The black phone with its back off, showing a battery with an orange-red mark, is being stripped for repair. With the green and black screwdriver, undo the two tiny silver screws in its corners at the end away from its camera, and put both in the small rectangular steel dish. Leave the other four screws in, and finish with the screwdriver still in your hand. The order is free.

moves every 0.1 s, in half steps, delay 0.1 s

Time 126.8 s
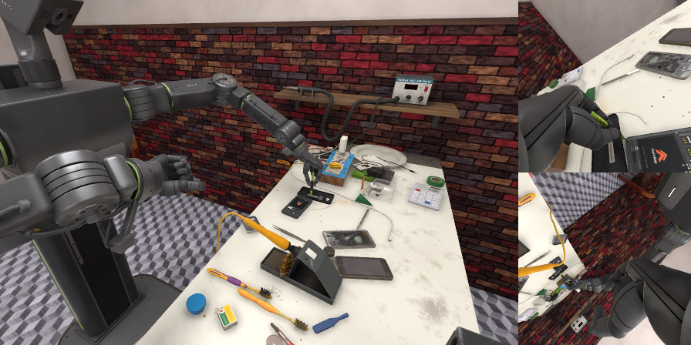C529 R474560350588524540454529584016t514520591i514559592m505537562r492534556l482533550e383553279 L548618448500599485404504527000t516471604i514454606m505462553r492466548l483468545e465546495

L507494496498594496500e521558468
L503494494497606499500
L501498493495600498500
L498500492495580498500
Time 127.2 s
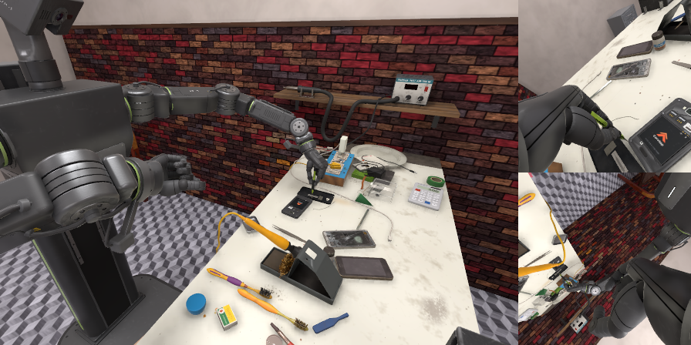C529 R474560350588524540454529584016t514520591i514559592m505537562r492534556l482533550e383553279 L549618448493599487430504571000t516471604i514454606m505462553r492466548l483468545e467554492

L496502493496550497500
L495502496
L495504498
L497504499
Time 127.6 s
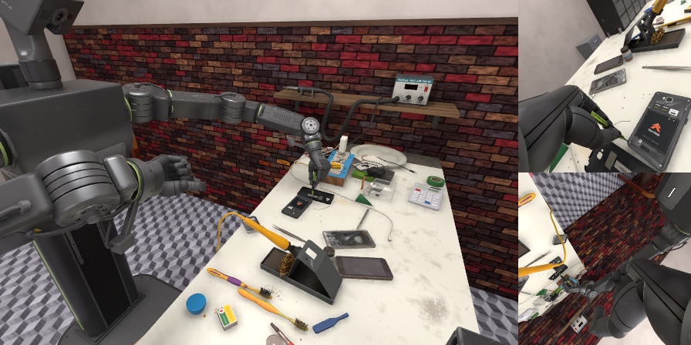C529 R474560350588524540454529584016t514520591i514559592m505537562r492534556l482533550e383553279 L549619447490599487453507588000t516471604i514454606m505462553r492466548l483468545e473559482

L497504499
hold
L497500499
hold
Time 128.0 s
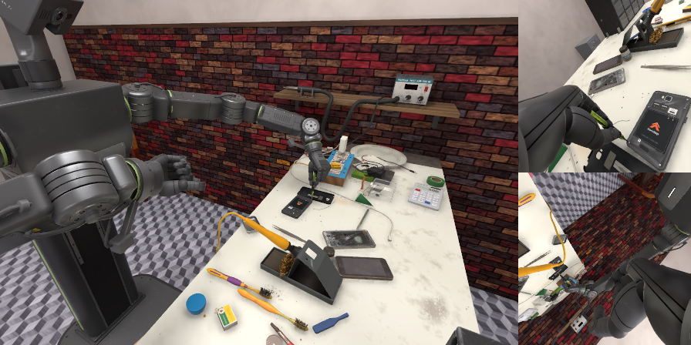C529 R474560350588524540454529584016t514520591i514559592m505537562r492534556l482533550e383553279 L549619447490599487454507588000t516471604i514455606m505462553r492466548l483468545e473559481

hold
hold
hold
L496500502500476500500
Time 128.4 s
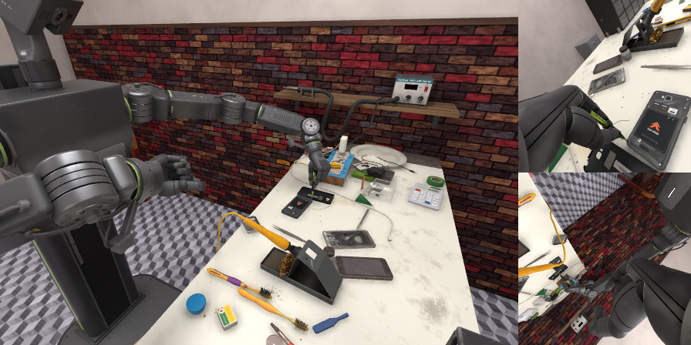C529 R474560350588524540454529584016t514520591i514559592m505537562r492534556l482533550e383553279 L549619447490599487454507588000t516471604i514455606m505462553r492466548l483468545e473559481

L496500502500450500500
L494500506500422500500
L492500507500406500500
L491500505497402499500e464452556
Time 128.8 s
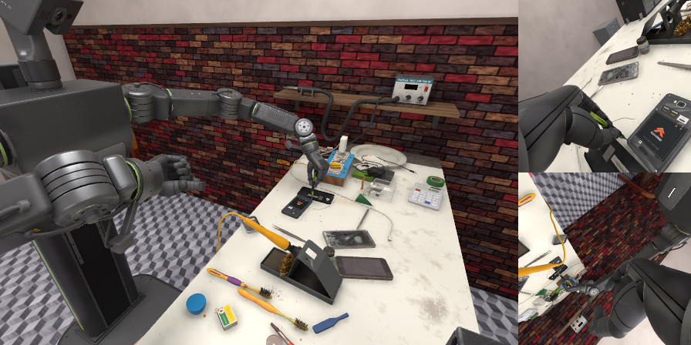C529 R474560350588524540454529584016t514520591i514559592m505537562r492534556l482533550e383553279 L549619448493599486431505572000t516471604i514454606m505462553r492466548l483468545e470557488

L491500500496406497500e477456537
Re500498500 L489500497496412497500e486470521
L489502497496410497500e489496513
L490502499497398499500
